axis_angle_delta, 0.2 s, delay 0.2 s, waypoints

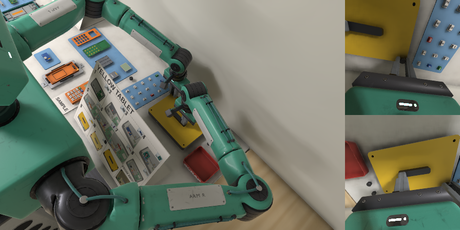R 542 -137 51, 0 0 -100, 0 100 0, 0. L 604 0 44, -1 -1 -100, -1 100 -1, 16. Base. Camera 114 -390 948, 40 30 -87, 74 -66 11

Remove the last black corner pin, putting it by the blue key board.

right position: 0.0 0.0 -0.8; rotation: 0.38 -0.90 -0.24 0.2
left position: 0.0 0.0 0.8; rotation: 0.61 -0.60 -0.51 0.7; gripper: 0.0
base: 0.0 0.0 0.0
